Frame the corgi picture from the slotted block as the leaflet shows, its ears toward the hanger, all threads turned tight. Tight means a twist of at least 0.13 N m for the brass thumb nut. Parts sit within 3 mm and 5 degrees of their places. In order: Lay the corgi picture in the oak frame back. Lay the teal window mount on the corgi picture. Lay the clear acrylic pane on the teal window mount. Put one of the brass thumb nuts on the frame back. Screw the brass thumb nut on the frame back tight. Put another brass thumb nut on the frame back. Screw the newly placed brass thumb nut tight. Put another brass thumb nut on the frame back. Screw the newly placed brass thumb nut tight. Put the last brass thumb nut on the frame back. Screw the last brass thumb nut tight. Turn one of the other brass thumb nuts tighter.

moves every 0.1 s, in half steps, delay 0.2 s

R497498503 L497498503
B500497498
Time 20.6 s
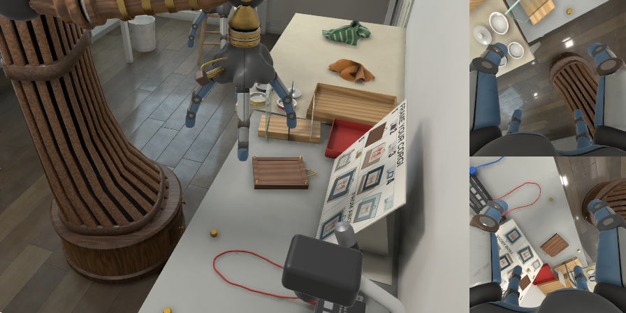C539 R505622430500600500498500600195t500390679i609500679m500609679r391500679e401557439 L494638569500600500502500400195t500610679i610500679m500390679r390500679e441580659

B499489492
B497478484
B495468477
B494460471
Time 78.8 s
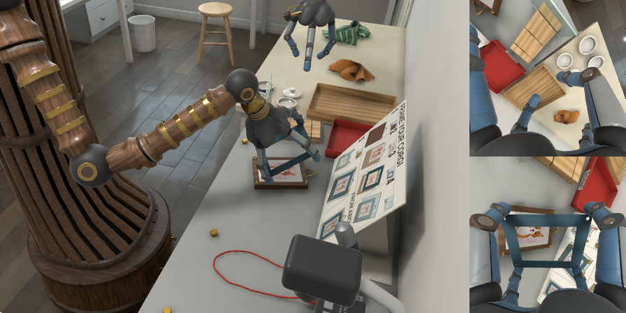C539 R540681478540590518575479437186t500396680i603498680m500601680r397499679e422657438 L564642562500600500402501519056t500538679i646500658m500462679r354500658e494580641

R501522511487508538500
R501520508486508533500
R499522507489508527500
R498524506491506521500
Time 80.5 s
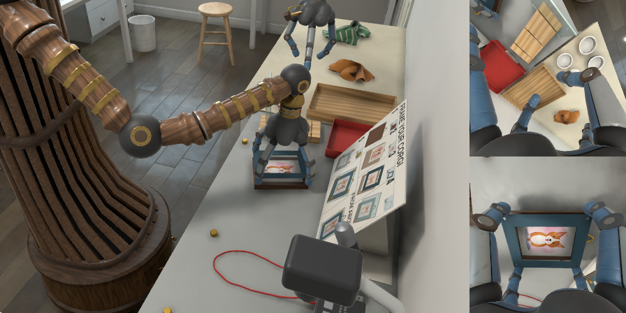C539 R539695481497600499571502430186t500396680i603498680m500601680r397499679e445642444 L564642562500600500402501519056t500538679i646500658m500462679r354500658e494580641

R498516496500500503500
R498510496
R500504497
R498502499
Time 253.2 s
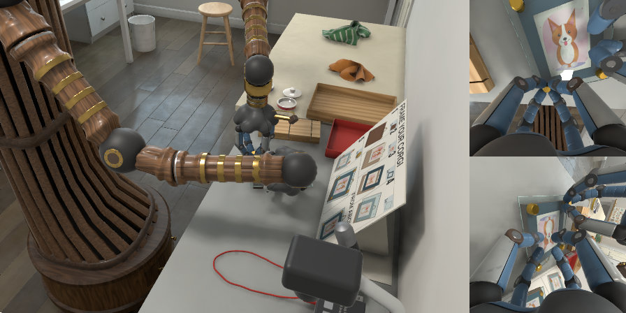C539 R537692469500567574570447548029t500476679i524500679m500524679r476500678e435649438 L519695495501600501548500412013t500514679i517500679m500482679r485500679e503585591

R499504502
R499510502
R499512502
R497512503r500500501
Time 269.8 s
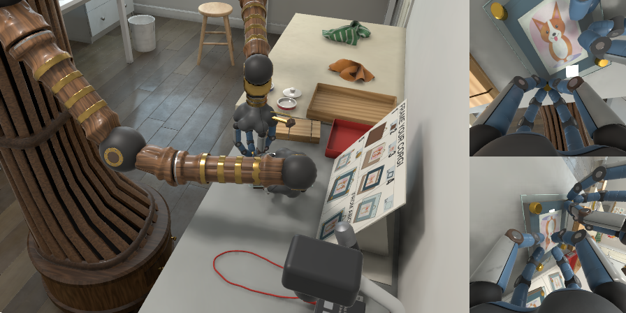C539 R538694469500567574570446548027t500477679i524500679m500524679r476500679e435648438 L518695496501600500530500404014t500517680i518500680m500483680r484500679e503585592

L500500500500442500500t500502499i503500499m500497499r498500499e491546511
L500500500500416500500t500506499i506500500m500494500r494500499
L499500502500404500500t500505499i503500500m500495500
L499500502500404500500t500502499
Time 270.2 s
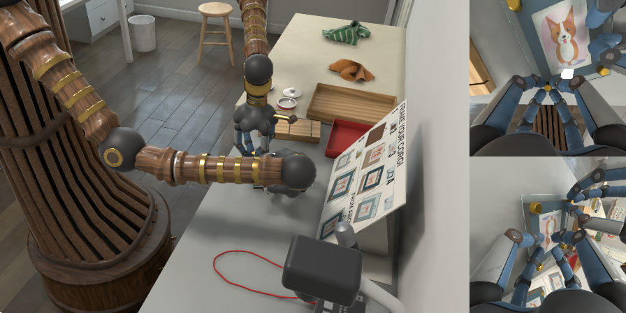C539 R538694469501567574570446548028t500477678i524500679m500524679r476500679e435648438 L519695496501600500552500415018t500519680i520500679m500482679r482500679e503589593

Rt500492504 L499500502500404500500m500499500r499500501e496518502
L498500499500404500500t500499500
L500498500500404500500e496518499
L499500502500404500500
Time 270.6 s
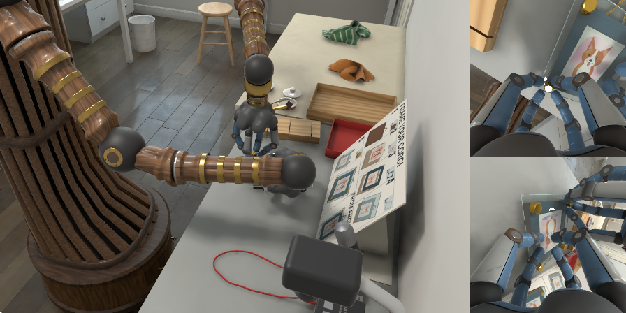C539 R538694469501567574570446548028t500477678i524500679m500524679r476500679e435649438 L519695496500600500598500480027t500523678i523500679m500477679r477500679e501596595

Rr480489506 L500500500500404500500
L499500502500404500500e493522499
L499500502500404500500
L500500500500404500500e493522499
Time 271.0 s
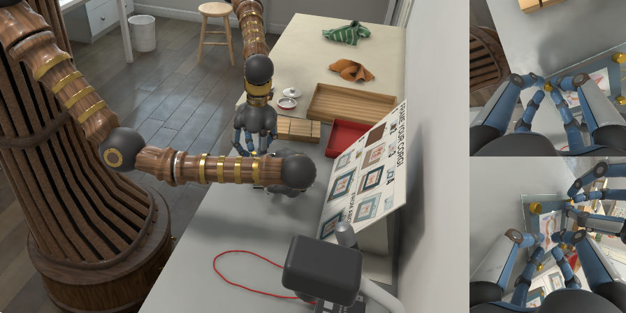C539 R538694469501567574570446548028t500477678i524500679m500524679r476500679e435649438 L519695496500600500591500542026t500523679i523500679m500477679r477500679e500600596

L500500500500404500500
L499500502500404500500
L499500502500404500500e490526500
L499500502500404500500
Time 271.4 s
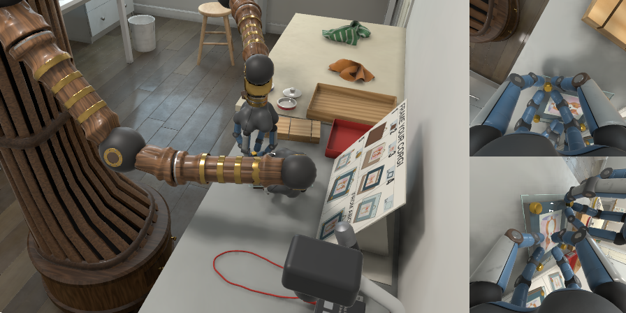C539 R538694469500567574570446548028t500477678i524500679m500524679r476500679e435649438 L519695496500600500539500592026t500523679i523500679m500477679r477500679e498605596

L500500500500404500500
L497500500500404500500e488528496
L500500500500404497500
L500500500500404500500
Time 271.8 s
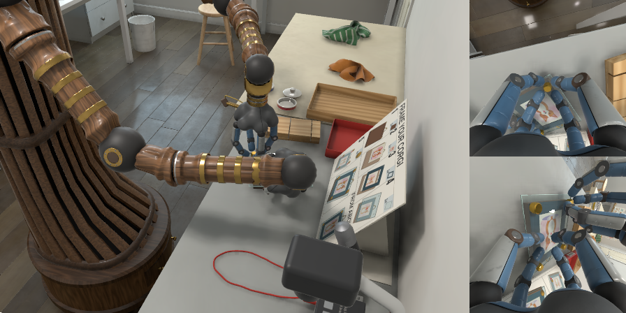C539 R538694469500567574570446548028t500477678i524500679m500524679r476500679e435648438 L518695496500600500459500591026t500523679i523500679m500477679r477500679e495613597

L498500499500402500500e485530496
L499500502500402500500
Rr481489506 L499500502500408500500
L500500500498412499500e488522496
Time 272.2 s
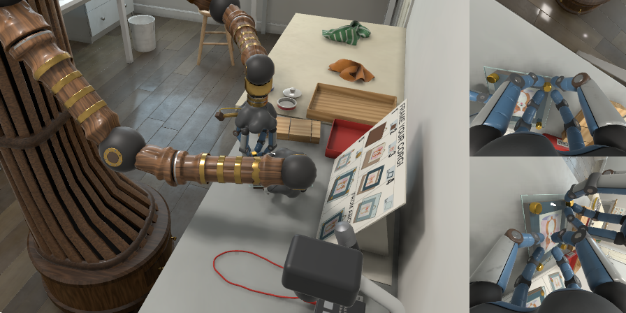C539 R538694469500567574570446548028t500477678i524500679m500524679r476500679e435648438 L519695496500600500408500540026t500523679i523500679m500477679r477500679e492620597

L500500500500410497500e494512495
L499500502500404500500
L497500500500400500500e481532492
L499500502500400500500
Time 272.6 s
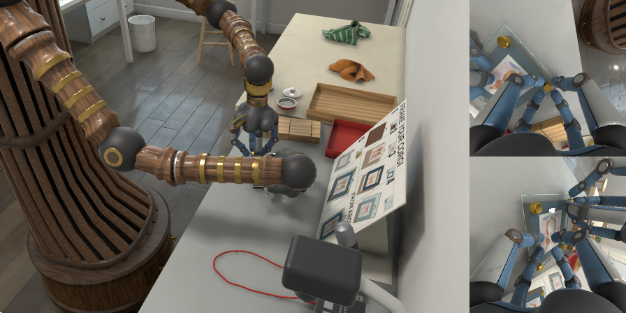C539 R538694469500567574570446548028t500477678i524500679m500524679r476500679e435648438 L519695496501600500404501472026t500523679i523500679m500477679r477500679e489625596

L500500500500400500500e478532490
L499500502500400500500
L499500502501420498500t500496500i495500500m500505500r505500500
L499500502501460498500
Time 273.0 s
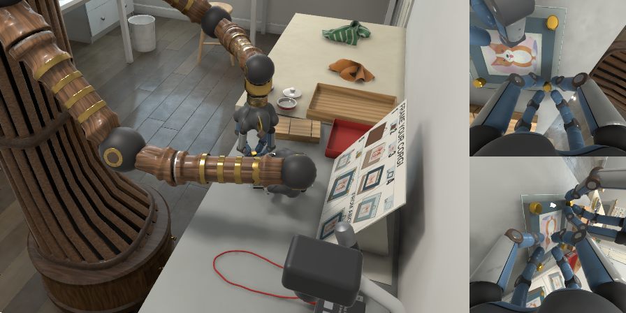C539 R538694469500567574570446548028t500477678i524500679m500524679r476500679e435648438 L519695496500600500451500413026t500523679i523500679m500477679r477500679e484633594

L500500500t500495500i495500500m500505500r506500500
L500500500498504499500t500496500i494500500m500505500r506500500e506492502
L499500502498510499500t500498500i497500500m500505500r506500500
L499498502500518500500i498500499m500501499r502500499
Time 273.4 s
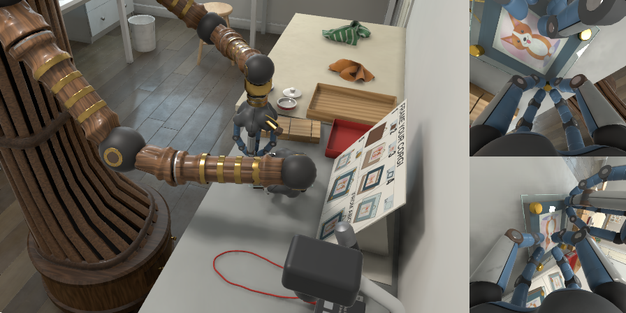C539 R538694469500567574570446548028t500477678i524500679m500524679r476500679e435648438 L518695496500600500476500403017t500518679i519500679m500482679r483500679e482634594

L499500502500538500500t500496498i494500496m500505497r506500496
L500500500500570500500t500493496i489500493m500509494r510499493e519474505
L500500500500592500500t500491495i486501492m500512493r513499492
L499498502500600500500t500492496r512499493e526460506
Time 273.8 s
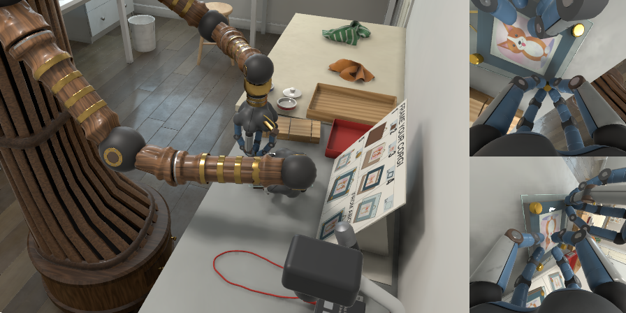C539 R538694469500567574570446548028t500477678i524500679m500524679r476500679e435648438 L518695496501600500454500411014t500517679i518500679m500483679r484500679e485631595

Rr481489505 L499498502500600500500i487501494m501512494
L499498502502600501500e523462503
L499498502502600501500t500493496
L500498500500602500500e520464501
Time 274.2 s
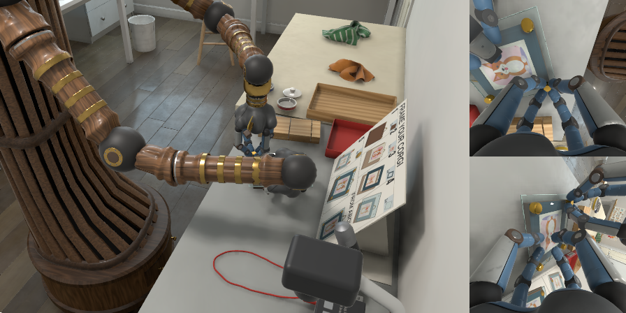C539 R538694469500567574570446548028t500477678i524500679m500524679r476500679e435648438 L519695496501600500410501457013t500516678i517499679m500484679r485500679e489625596

L500498500499602502500
L499498502502600501500e517464498
L499498502502600501500
Rr481488506 L497498500500598500500e515466497
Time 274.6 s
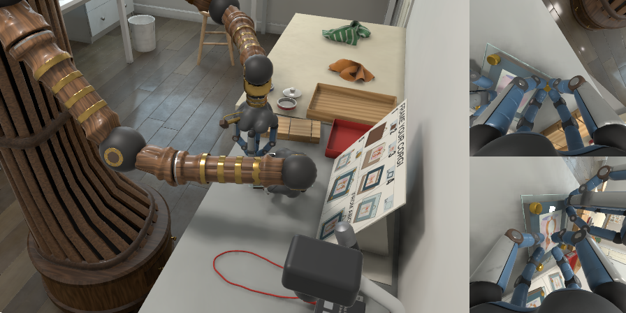C539 R538694469500567574570447548027t500477678i524500679m500524679r476500678e435648438 L519695496501600500405501532013t500516678i517499679m500484679r485500679e493617597

L497498500500596500500
L499498502502596501500i488502493m502513493
L499498502502598501500e512472494
L499498502500598500500
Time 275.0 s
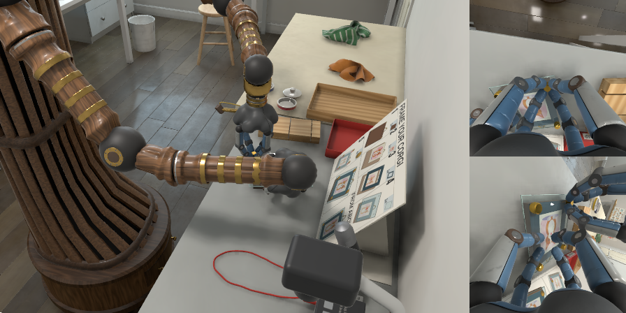C539 R538694469500567574570447548027t500477678i524500679m500524679r476500678e435648438 L519695496501600500461500592013t500516678i516499679m499483679r484500679e497609597

L497498500500596500500e511472493
L497498500502596501500
Rr481488507 L497498503502596501500
L497498503500596500500e508474496
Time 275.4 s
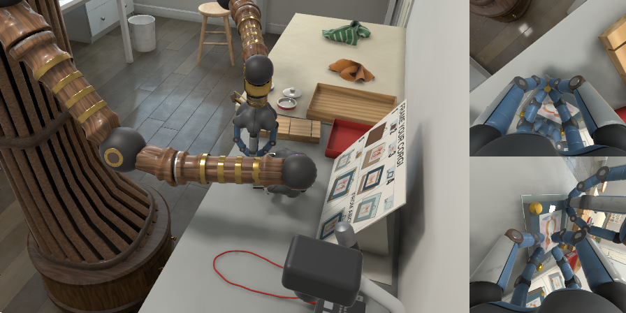C539 R538694469500567574570447548027t500477678i524500679m500524679r476500679e435648438 L519695496501600500533500595013t500516678i516500679m500484679r484500679e499603596

L497498503500596500500
Rr481488506 L499496502500596500500
L499496502500596500500e505482494
L499498502500596500500
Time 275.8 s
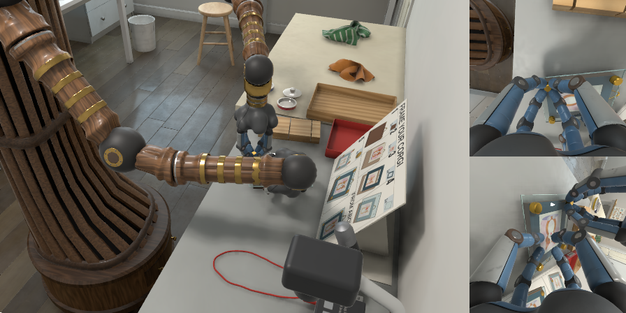C539 R538694469500567574570446548028t500477678i524500679m500524679r476500679e435648438 L519696496501600500587500548013t500517678i516500679m500484679r484500679e501598595

L499498502500596500500e505480494
L499496502500596500500
L499496502501596498500e505480491
L499498502500596500500e507468488
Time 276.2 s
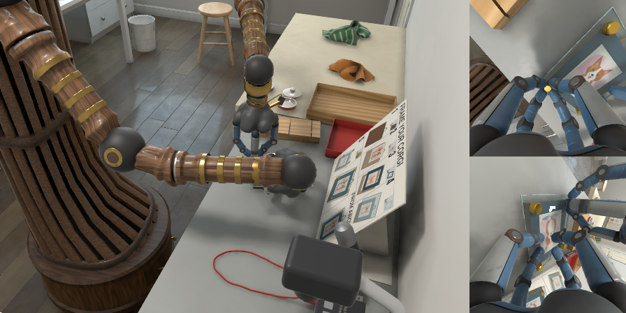C539 R538694469501567574570446548028t500477678i524500679m500524679r476500679e435648438 L519696496500600500599500487013t500517679i516501679m500484678r484500679e501594595

L500498503500596500500
L500496503500596500500m501511494e505472491
L500496503500586500500e505468484
L499498502500552500500
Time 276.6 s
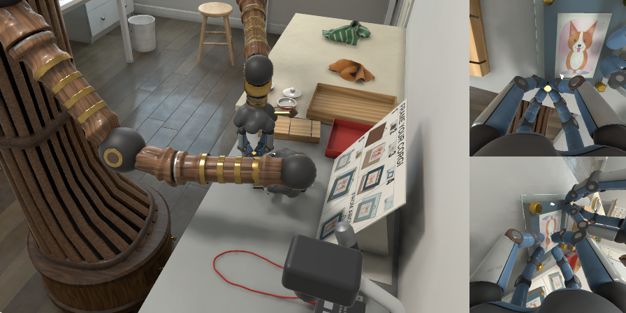C539 R538694469501567574570446548028t500477678i524500679m500524679r476500679e435649438 L518696496500600500565500424013t500517679i517501679m500485678r484500679e503589593

hold
hold
Li489500494m501510494r511500494
L499496502500498500500t500496498i494500497m500505497r505500497
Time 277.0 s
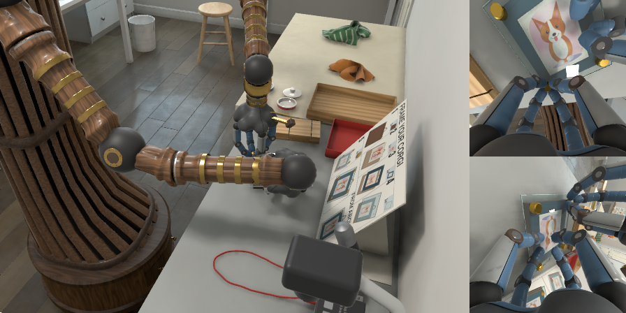C539 R538694469501567574570446548028t500477679i524500679m500524679r476500679e435648438 L518696496500600500529500404013t500517679i517501679m500485678r484500679e503584591

Rr481488505 L499496502500496500500t500501500i500501500m500499500r499500500
L499498502500488500500i501500500
L499498502500474500500t500501500i501500500m500499500r499500500
L500498500500444500500t500502500i502500500m500498500r498500500e496526502
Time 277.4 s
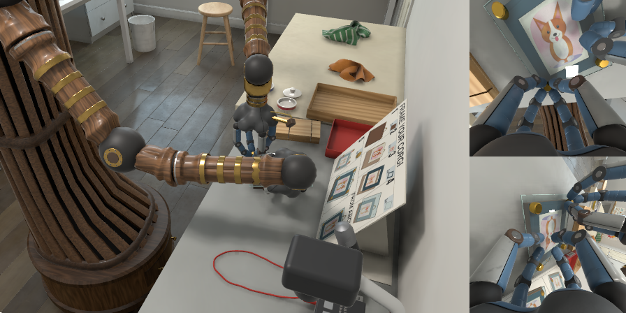C539 R538694469500567574570446548028t500477678i524500679m500524679r476500679e435648438 L518695496500600500531500405016t500518679i518501679m500483679r483500679e503584592

L500500500500418500500t500503500i503500500m500497500r497500500
L499500502500408500500t500503500i504500500m500496500r496500500
L499500502500406500500m500496500r496500500e496516505
L502500501500404500500i502499500
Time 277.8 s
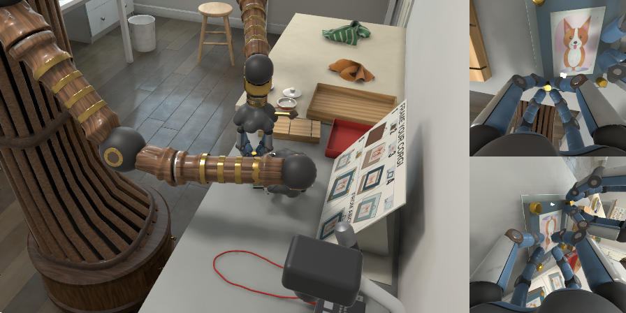C539 R538694469500567574570446548027t500477678i524500679m500524679r476500679e435648438 L518695496500600500577500436022t500522679i521501679m500480679r480500679e503590593

L500500500500404500500e496516502
L499500502500404500500i500499499
L499498502500406500500e497516497
Rr482488506 L499500502500406500500
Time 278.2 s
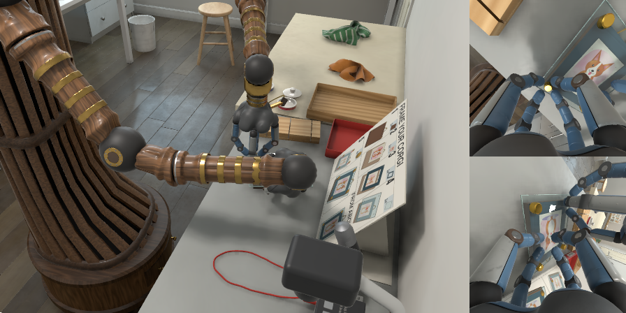C539 R538694469500567574570446548027t500477678i524500679m500524679r476500679e435648438 L519695496500600500600500504025t500522679i523500679m500478679r478500679e502593594

L500500500500406500500e494520501
L500500500500404500500
L500500500500404500500e494520501
L497502500500406500500
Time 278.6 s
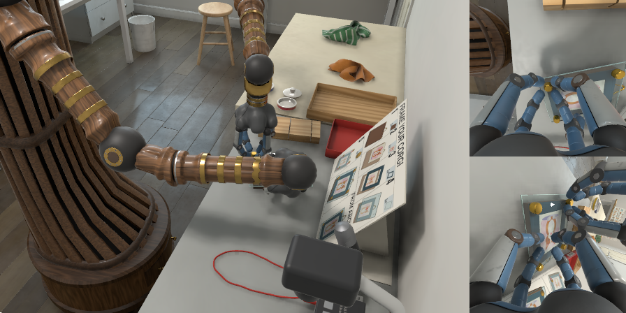C539 R538694469500567574570446548028t500477678i524500679m500524679r476500679e435648438 L519695496500600500572500569025t500522679i523500678m500478679r477500679e501597595

L499500502500406500500e494520501
L499500502500404500500
L500498500500404500500
L500500500500406500500e492524501
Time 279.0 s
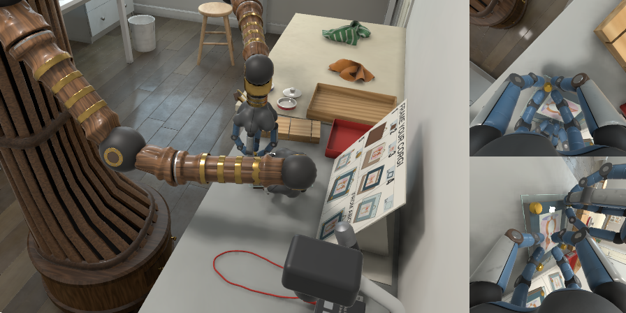C539 R538694469500567574570446548028t500477678i524500679m500524679r476500679e435648438 L518695496500600500508500600025t500522679i523500678m500478679r477500679e500601596

L499500502500406500500
L500500503500404500500
L500500500498402499500e490528500
L500500500501402498500
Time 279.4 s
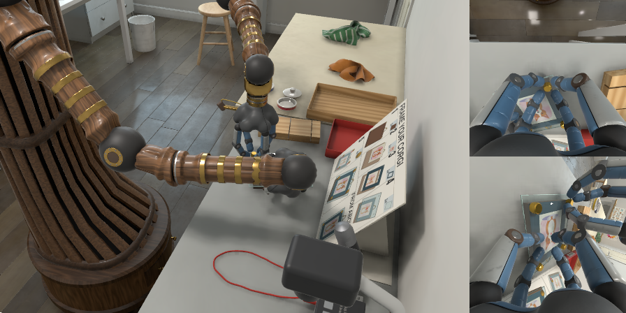C539 R538694469500567574570446548028t500477678i524500679m500524679r476500679e435648438 L518695496500600500448500585025t500522679i523500678m500478679r477500679e498605597

L497500500500400500500e488528498
L497500500500400500500
L499500502498402499500e486530499
L500500500498402499500
